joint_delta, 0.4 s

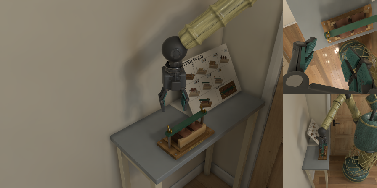R joints 149 -7 31 98 -14 -52 89, 689 95 258, 0 0 -100, -78 -63 0, 70. Torso joints 645. Camera 301 778 805, 53 -66 -53, -80 -59 -6

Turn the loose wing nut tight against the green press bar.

R502500501501501499500500
